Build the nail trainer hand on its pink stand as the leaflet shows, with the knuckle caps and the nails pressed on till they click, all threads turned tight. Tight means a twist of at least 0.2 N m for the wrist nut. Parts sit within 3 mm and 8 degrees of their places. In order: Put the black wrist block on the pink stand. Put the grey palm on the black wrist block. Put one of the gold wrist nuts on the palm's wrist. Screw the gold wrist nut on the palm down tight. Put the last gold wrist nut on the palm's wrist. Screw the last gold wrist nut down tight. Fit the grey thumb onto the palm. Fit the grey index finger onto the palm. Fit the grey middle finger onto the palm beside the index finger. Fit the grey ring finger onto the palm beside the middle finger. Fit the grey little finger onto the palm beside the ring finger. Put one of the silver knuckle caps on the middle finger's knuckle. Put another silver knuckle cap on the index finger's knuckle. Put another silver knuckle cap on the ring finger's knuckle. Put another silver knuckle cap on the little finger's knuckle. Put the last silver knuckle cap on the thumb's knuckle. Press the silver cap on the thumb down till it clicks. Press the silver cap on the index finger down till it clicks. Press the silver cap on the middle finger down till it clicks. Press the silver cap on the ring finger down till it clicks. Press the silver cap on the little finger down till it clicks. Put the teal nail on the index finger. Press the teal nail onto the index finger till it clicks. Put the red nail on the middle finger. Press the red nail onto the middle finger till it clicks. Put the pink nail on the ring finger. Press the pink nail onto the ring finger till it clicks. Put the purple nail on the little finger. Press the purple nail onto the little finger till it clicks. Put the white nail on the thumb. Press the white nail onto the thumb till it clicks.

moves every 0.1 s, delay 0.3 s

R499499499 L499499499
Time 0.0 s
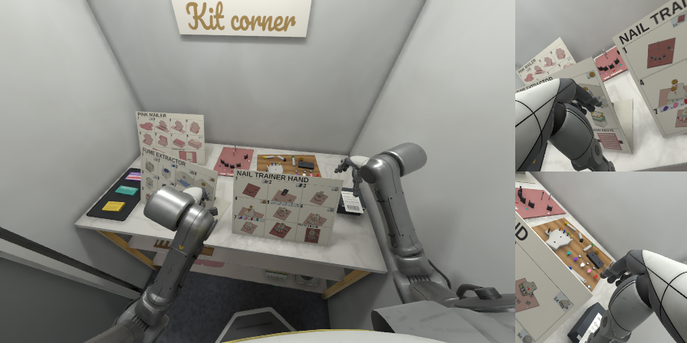C546 R589627358500600500488500599104t509490633i525612635m507613635r489613631e608633270 L457632327500600500512500401104t509510633i525388635m506387635r489387631e430646253 E493546

hold
Rr500489501
Rr499455493
Ri501500500r499437468
Rr500446443
Rr501475449
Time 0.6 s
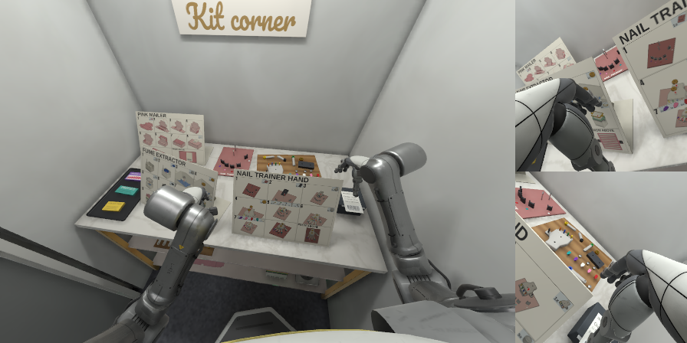C546 R589627358500600500488500599104t509490633i525612635m507613635r489606632e608633270 L457632327500600500512500401104t509510633i525388635m506387635r489387631e430646253 E493546

Rr501495472
Rr501500492
hold
R499494498r500500499
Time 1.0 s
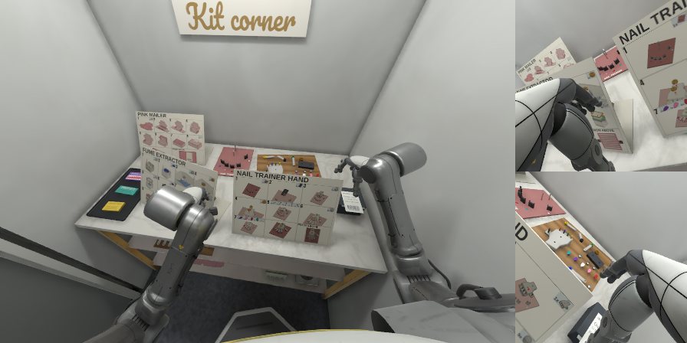C546 R589627358500600500488500599104t509490633i526612635m507613635r488543576e608633270 L457632327500600500512500401104t509510633i525388635m506387635r489387631e430646253 E493546

R499487498
R499477499e512488513
R499469500t500502501i500499500e526476515
R498463506500501500500t501506501i500496501m500496500e536465520
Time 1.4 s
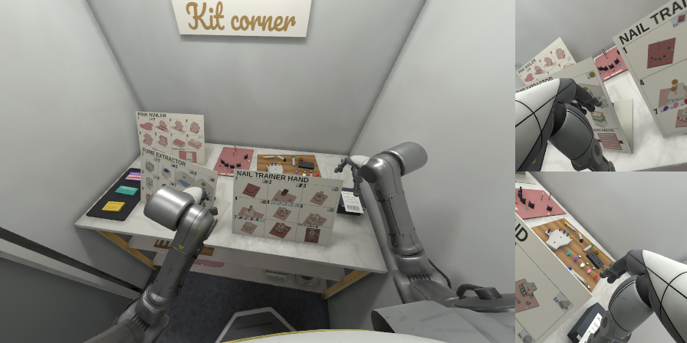C546 R589625358500600500488500599104t509490633i526612635m507613635r489543572e608633270 L457632327500600500512500401104t509510633i525388635m506387635r489387631e430646253 E493546

R500499499500500500500t501509501i500493501m500493500
Rt502510500i500490500m500490500
Rt501507500i500489500m500489500
Ri500491499m500489500
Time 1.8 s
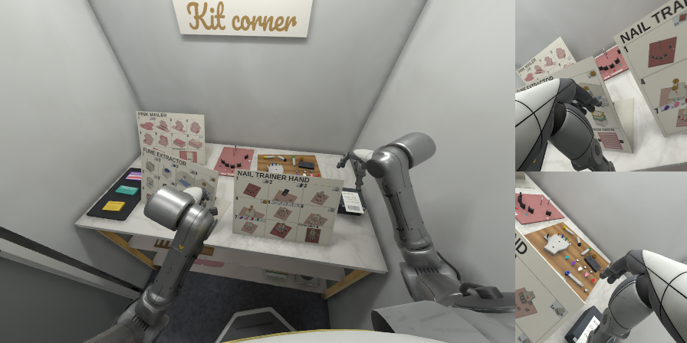C546 R589619358500600500488500599101t509493634i526610636m506611635r489543572e613629274 L457632328500600500512500401104t509510633i525388635m506387635r489387631e430646253 E493546

Rt500502499i500491500m500489500
Rt501505500i500496500m500495500
Rt501509500i500496500m500495500
Rt500506500i500497500r500500499
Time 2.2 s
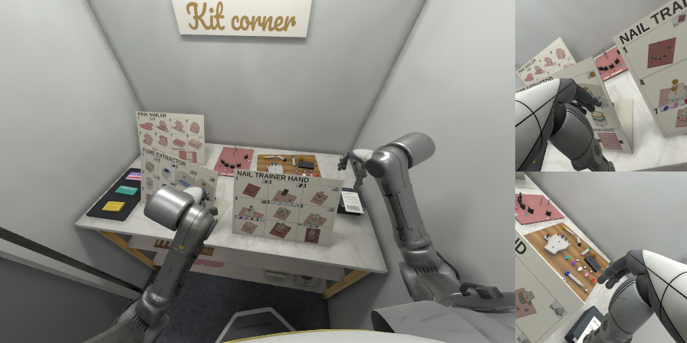C546 R588619358500600500488500599078t511502634i526596635m506597635r489543572e612629274 L457632327500600500512500401104t509510633i525388635m506387635r489387631e430646253 E493546

Rt501519499i499489499m500489498r500500497
Rt500499500i500499500m500499500r501500500
R499497504500501500500t500499500i500501500r500500501e503495505
R498493510500502500500i500505500e508490511
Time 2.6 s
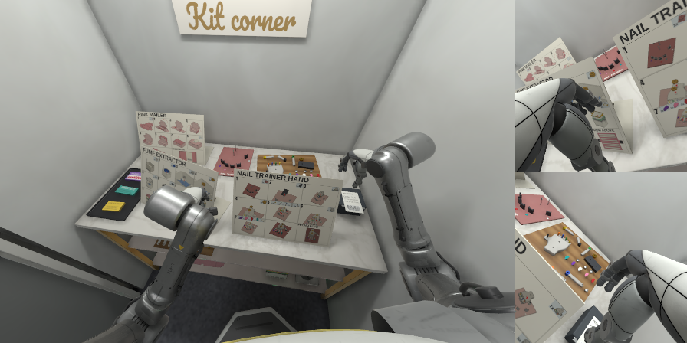C546 R588619358500600500488500599065t512510634i526591635m506591635r489543571e612629274 L457632327500600500512500401104t509510633i525388635m506387635r489387631e430646253 E493546

R499488519501503499500i500502500e512483519
R502502499500500501500
hold
hold
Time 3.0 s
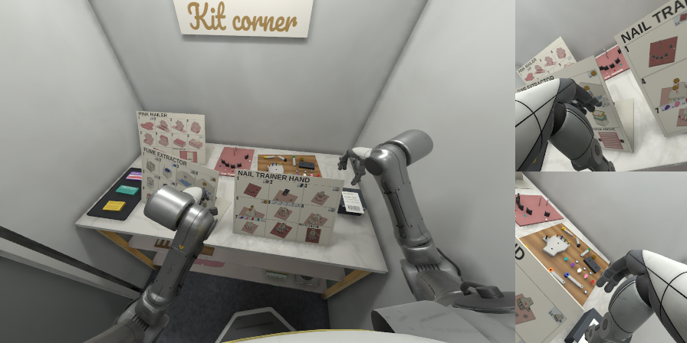C546 R589618360500600500489500599062t512511634i525590635m506590635r489543571e615628276 L457632328500600500512500401104t509510633i525388635m506387635r489387631e431646253 E493546

hold
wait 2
Re486507506
Re473513510
Re466514512
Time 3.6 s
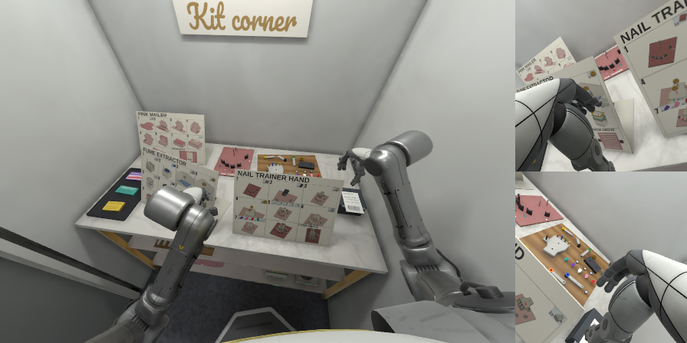C546 R588619360499600500489500599063t512511634i525591635m506590635r489544571e614628275 L457632327500600500512500401104t509510633i525388635m506387635r489387631e431646252 E493546

R498499499e472510510
Re485505507
hold
hold
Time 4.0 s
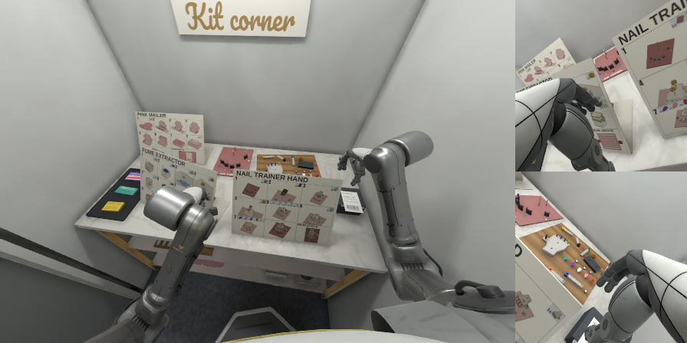C546 R588619360498600500489500599063t512511634i525591635m506590635r489544571e603632278 L456632327500600500512500401104t509510633i525388635m506387635r489387631e429646253 E493546

hold
hold
R499499500
R496496504e504495505
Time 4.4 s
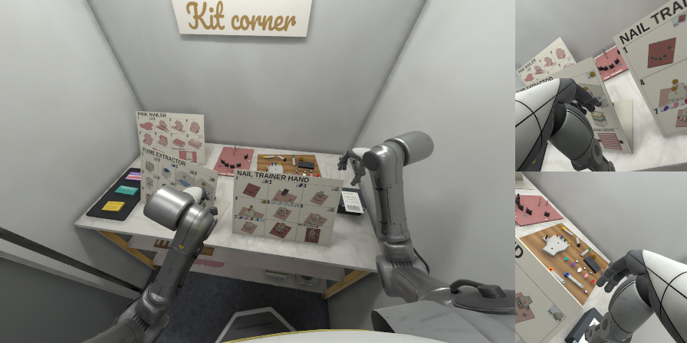C546 R588619360499600500489500599063t512511634i525591635m506590635r489544571e600633279 L457632327500600500512500401104t509510633i525388635m506387635r489387631e430645253 E493546

R492490513501500499500e513487511
R489484524502500499500e524476519
R487480532502501500500e532466524
R488478535501503500500e538456526
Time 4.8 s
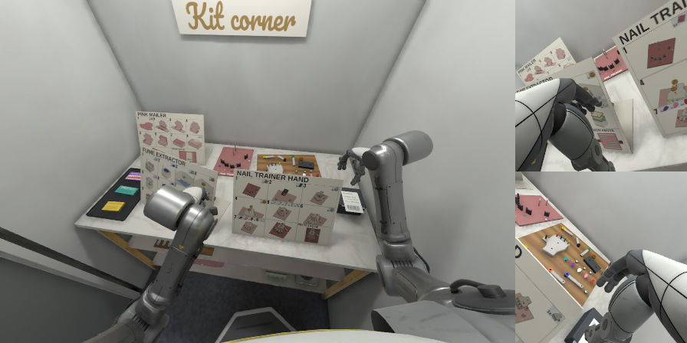C546 R587618361499600500489500599063t512511634i525591635m506590635r489544571e601633280 L457632327500600500512500401104t509510633i525388635m506387635r489387631e430646253 E493546

R492480534501505500500e539450524
R498483530500507500500e537448520
R500501499500500501500
hold
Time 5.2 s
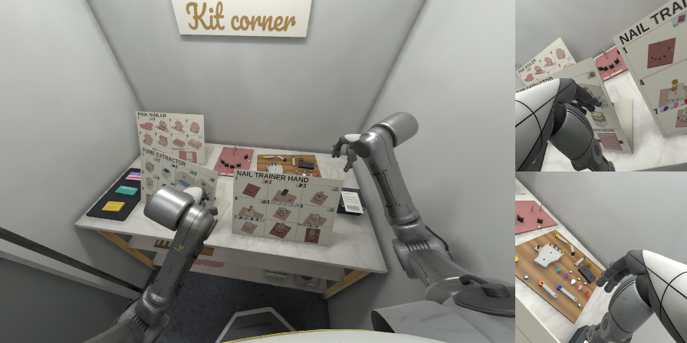C546 R583611373500600501491500600063t512511634i525590635m506590635r489544571e613619289 L457632327500600500512500401104t509510633i525388635m506387635r489387631e430646253 E493546

hold
hold
hold
B501502501
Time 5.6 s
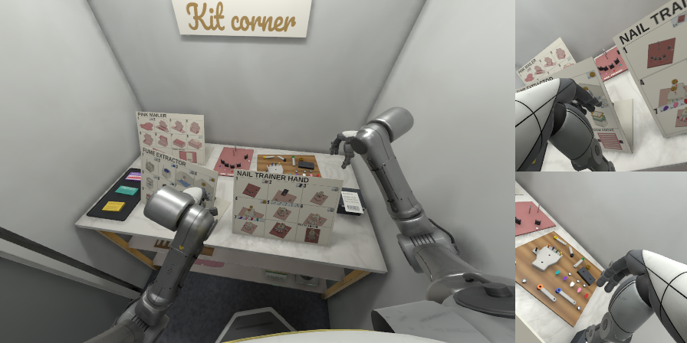C546 R582611374500600500491500600063t512511634i525591635m506590635r489544571e614618291 L457632327500600500512500401104t509510633i525388635m506387635r489387631e430646253 E493546

B507509504
B517520509
B526532514
B533540517
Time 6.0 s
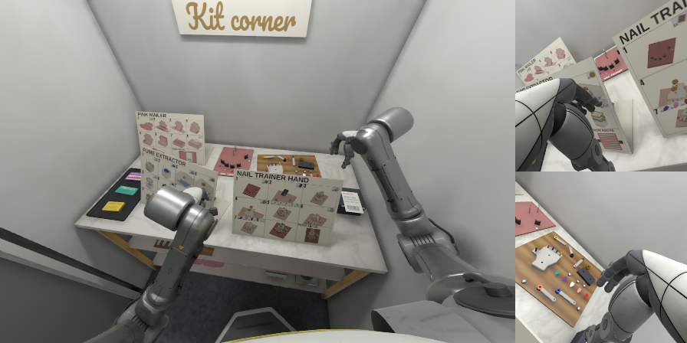C546 R582611374500600500491500600063t512511634i525591635m506590635r489544571e614618290 L457632327500600500512500401104t509510633i525388635m506387635r489387631e430646253 E493546

B535544518
B534542518
L504497496 B528535515
B520524510
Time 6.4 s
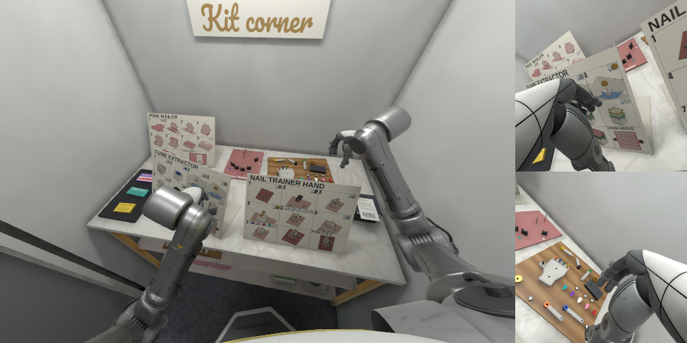C546 R580611375500600500491500600063t512511634i525591635m506590635r489544571e612618292 L455632328500600500512500401104t509510633i525388635m506387635r489387631e428646253 E493546

B509512505
hold
hold
hold
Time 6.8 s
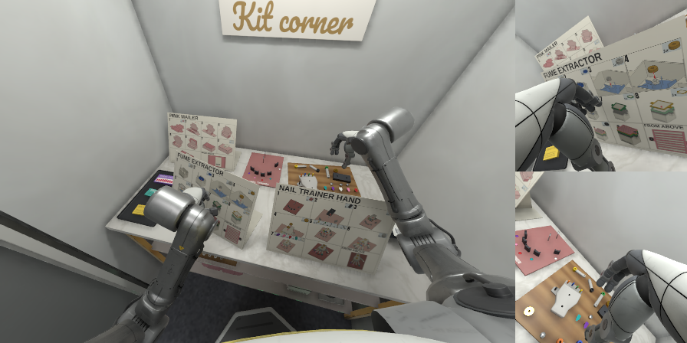C546 R583611373501600500491500600063t512511634i525591635m506590635r489544571e616618289 L458632327501600500512500401104t509510633i525388635m506387635r489387631e432645251 E493546

hold
hold
hold
hold
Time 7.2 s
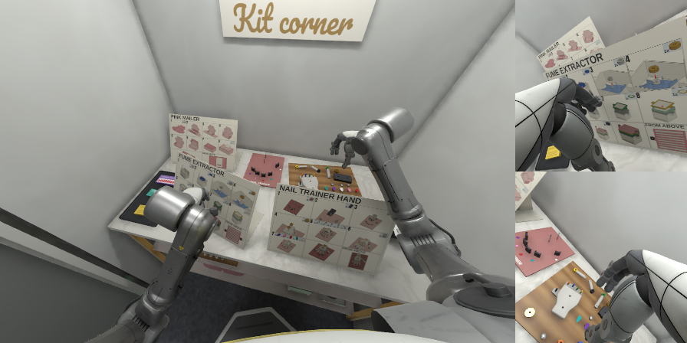C546 R582611374500600500491500600063t512511634i525591635m506590635r489544571e613618291 L456631327500600500512500401104t509510633i525388635m506387635r489387631e429646253 E493546

hold
hold
hold
R503499505
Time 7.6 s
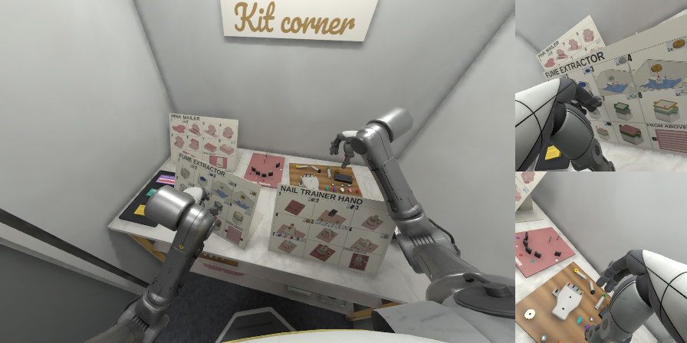C546 R582611374500600500491500600063t512511634i525591635m506590635r489544571e614618290 L457632327500600500512500401104t509510633i525388635m506387635r489387631e430646252 E493546

R509499511500502500500
R518498519500504500500
R524498525500507500500
R529499531500509499500
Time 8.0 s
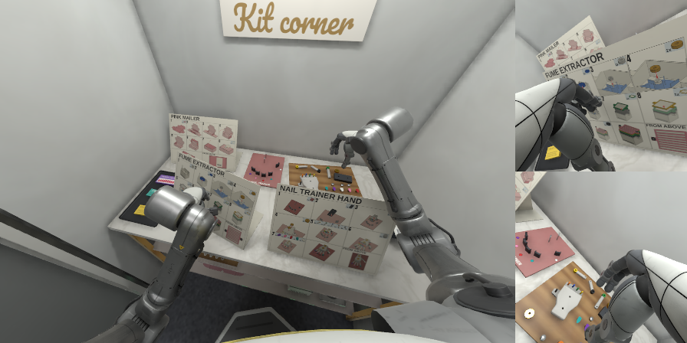C546 R582611375500600500491500600063t512511634i525591635m506590635r489544571e614618291 L457632327500600500512500401104t509510633i525388635m506387635r489387631e430646253 E493546

R531499534501510499500
R532499536501510499500
R533499536501510500500
R532500536502511500500
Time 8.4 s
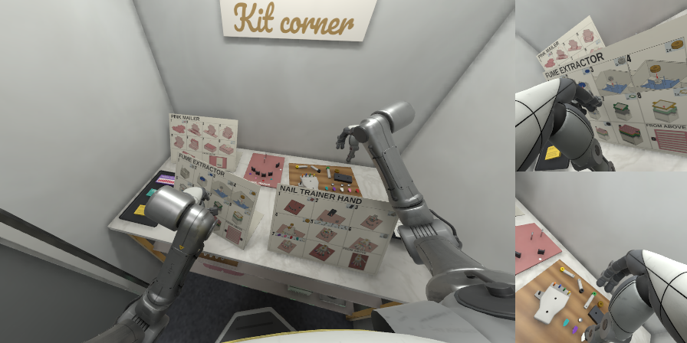C546 R592611386500600499500501600063t512511634i525591635m506590635r489544571e615613295 L457632327500600500512500401104t509510633i525388635m506387635r489387631e430646253 E493546

R532503535502511499500
R528507530501509498500
R523511525501508499500
R514513516502506499500
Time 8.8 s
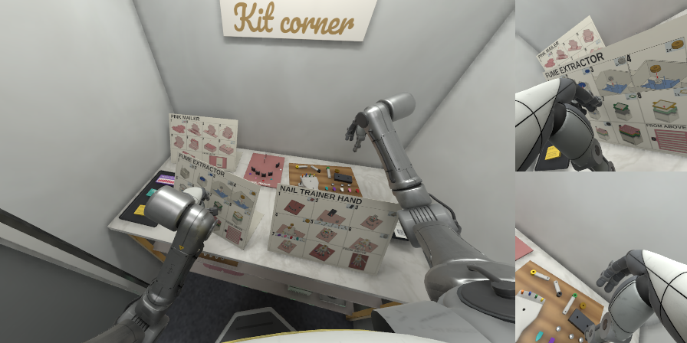C546 R606612401499600499515501599063t512511634i525591635m506590635r489544571e614607303 L457632327500600500512500401104t509510633i525388635m506387635r489387631e430646252 E493546

R507513507502505499500
R502507501
hold
R499499499
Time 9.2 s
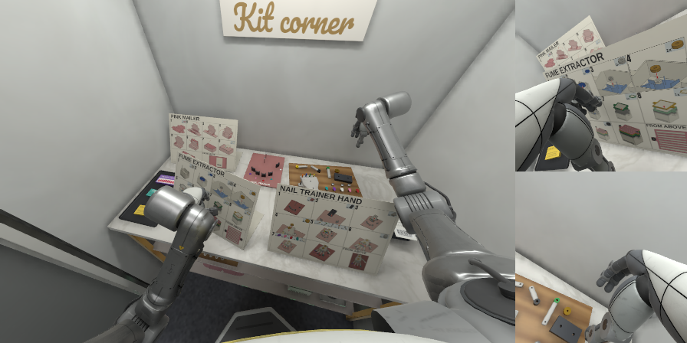C546 R616616412499600499526501597063t512511634i525591635m506590635r489544571e612602308 L457632327500600500512500401104t509510633i525388635m506387635r489387631e430646252 E493546

hold
hold
R499498499e514488497
Re529476493
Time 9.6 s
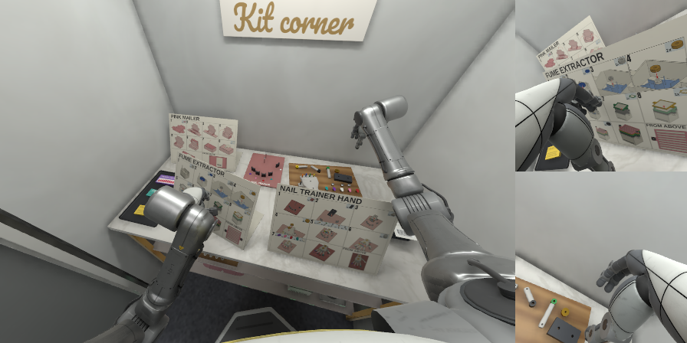C546 R617619413500600500528500596063t512511634i525591635m506590635r489544571e611603308 L457632327500600500512500401104t509510633i525388635m506387635r489387631e430646252 E493546

Re534469492
Re531466493
R499498498e528462495
Re524461496
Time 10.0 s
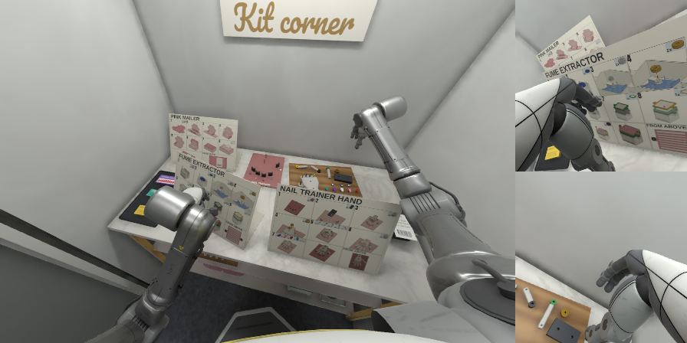C546 R617619413501600500528500596063t512511634i525591635m506590635r489544571e617599306 L457632327500600500512500401104t509510633i525388635m506387635r489387631e430646252 E493546

Re519462498
Re516459499
Re512460501
Re508462502
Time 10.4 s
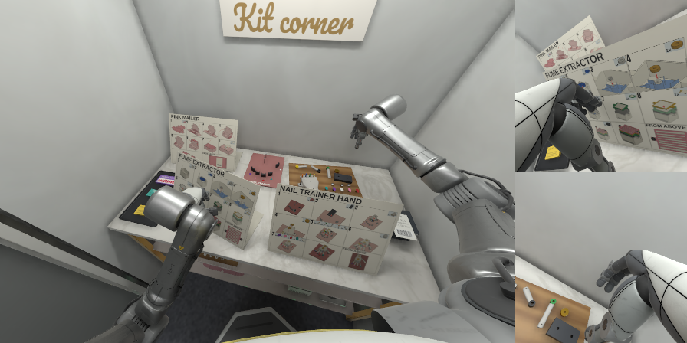C546 R617619413501600500528500596063t512511634i525591635m506590635r489544571e629584303 L457632327500600500512500401104t509510633i525388635m506387635r489387631e429646252 E493546

Re505464502
Re502466503
Re499467506
Re497468506 Le500499500
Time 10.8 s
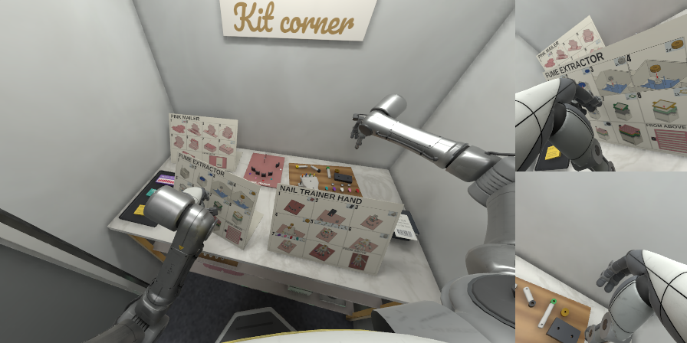C546 R617619413501600500528500596063t512511634i525591635m506590635r489544571e635567303 L457632327500600500512500401104t509510633i525388635m506387635r489387631e430646252 E493546

Re495470507 Le500501501
Re494471506
Re492474508
Re490474509
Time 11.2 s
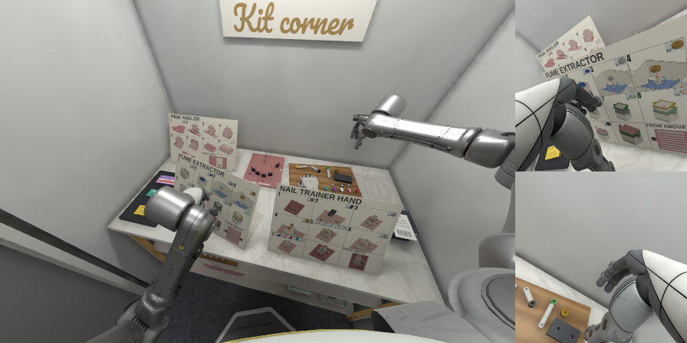C546 R617619413500600500528500596063t512511634i525591635m506590635r489544571e636553304 L456632327500600500512500401104t509510633i525388635m506387635r489387631e429646252 E493546

Re488473510
Re487474510
R499499498e485476511
Re483477512
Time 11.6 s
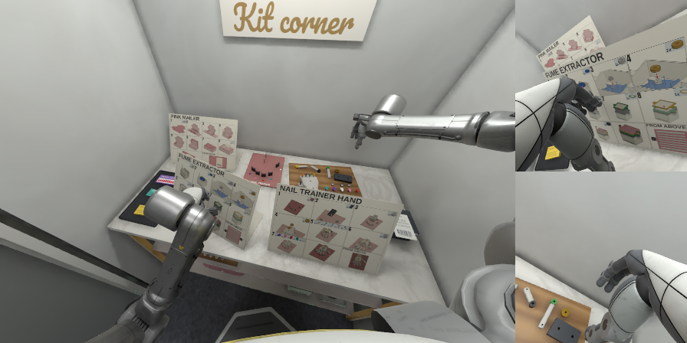C546 R617619413500600500528500596063t512511634i525591635m506590635r489544571e633540306 L457632327500600500512500401104t509510633i525388635m506387635r489387631e430646252 E493546

Re482478512
hold
R499498498e493494505
hold
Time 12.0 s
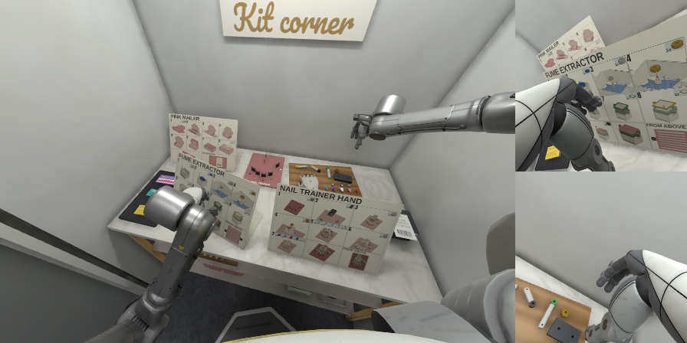C546 R617619413500600500528500596063t512511634i525591635m506590635r489544571e628529309 L457632327500600500512500401104t509510633i525388635m506387635r489387631e430646252 E493546

hold
hold
R507499498e501505501
R515500498t500501500i500498500m500498500e506511498
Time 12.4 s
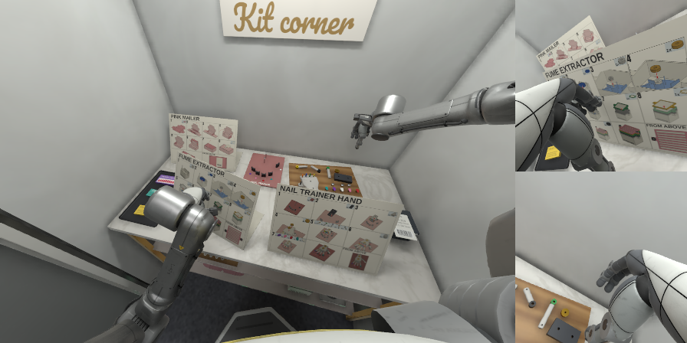C546 R617619413500600500528500596063t512511634i525591635m506590635r489544571e625525311 L457632327500600500512500401104t509510633i525388635m506387635r489387631e430646252 E493546

R522509497t500502500i500499500m500499500e509519498
R523520496t501512499i500494500m500494499r500500498e507523501
R518534497500500500500t500502500i500498500m500498500r501500500
R510545498t500509499i500495500m500495499r500500499
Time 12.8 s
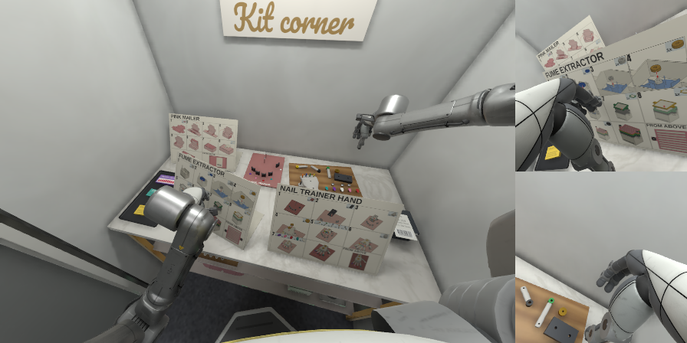C546 R620619413500600500528500596062t512511634i525590635m506590635r489544571e627527310 L457632327500600500512500401104t509510633i525388635m506387635r489387631e430646252 E493546

R504550499t499496500i500501500m500502500r500500501
R503551498
R501551498
R501551497
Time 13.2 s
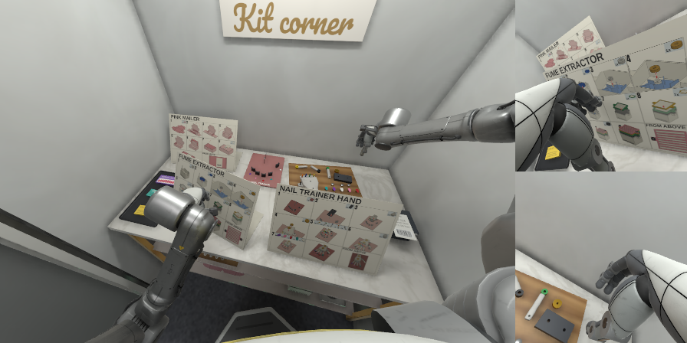C546 R628633413500600499528501596052t513517634i525586635m506586635r489544571e628537311 L456632327500600500512500401104t509510633i525388635m506387635r489387631e429646252 E493546

R500547498e488540509
R499542499
R498533499
R498524498
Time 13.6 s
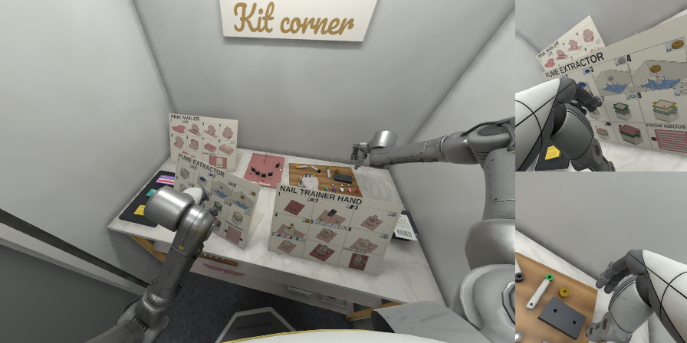C546 R629654412500600499528501596056t513515634i525587635m506588635r489544571e626554314 L457632327500600500512500401104t509510633i525388635m506387635r489387631e430646252 E493546

R499512498
hold
hold
hold
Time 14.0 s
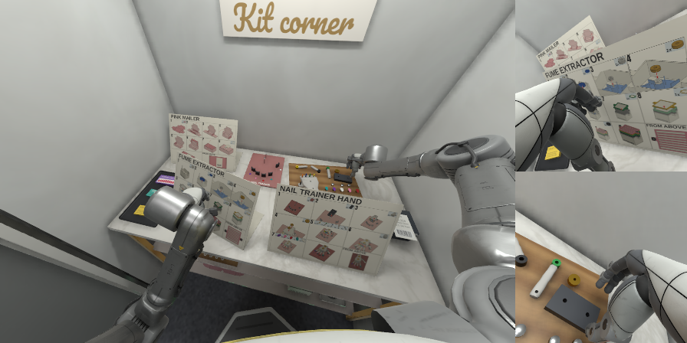C546 R629669412500600499528501596057t513515634i525587635m506588635r489544571e623566316 L456632327500600500512500401104t509510633i525388635m506387635r489387631e430646252 E493546

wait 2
R497497498
hold
R498497498
hold
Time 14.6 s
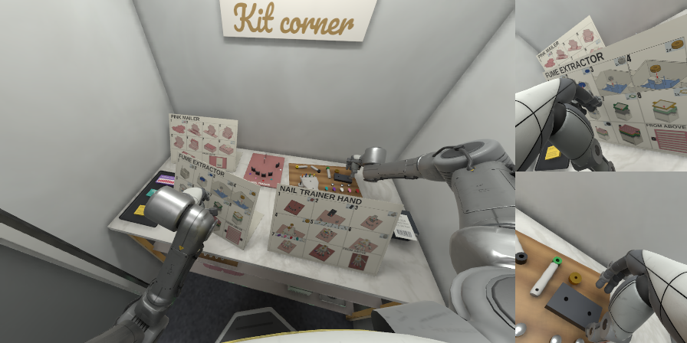C546 R630671412500600500528500596057t513515634i525587635m506588635r489544571e622568316 L457632327500600500512500401104t509510633i525388635m506387635r489387631e430646252 E493546

hold
R496502499
R492507500
R490512501
R491516501
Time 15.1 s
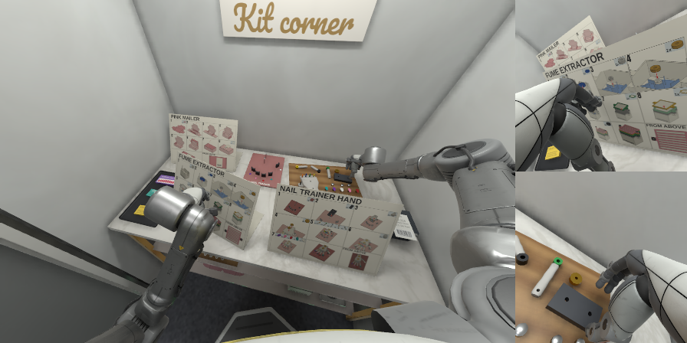C546 R629670412500600500528500596057t513515634i525587635m506588635r489544571e623567315 L457632327500600500512500401104t509510633i525388635m506387635r489387631e430646252 E493546

R494518500
R497516499
R499512498
R499508498
